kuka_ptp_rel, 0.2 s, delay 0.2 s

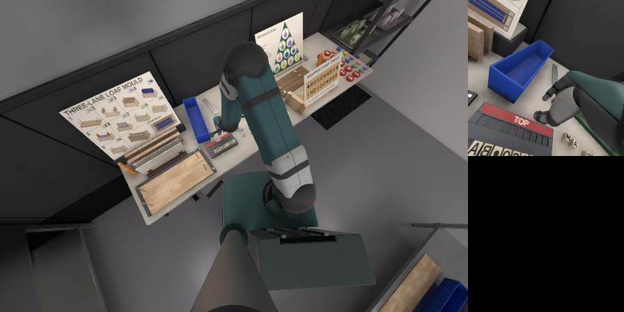R joints -27 50 122 -29 12, 488 243 92, -3 12 -99, 95 31 0, 16, tips 15 25 124, 16 69 125, 6 44 74. Torso joints 827. Base. Head -3 68. Camera -3 171 893, 37 -2 -93, -5 -100 0

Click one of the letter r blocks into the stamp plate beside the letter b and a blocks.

PTP_REL {A1 2.18, A2 2.97, A3 -6.75, A4 3.82, A5 0.11}
GRIP(15.6)
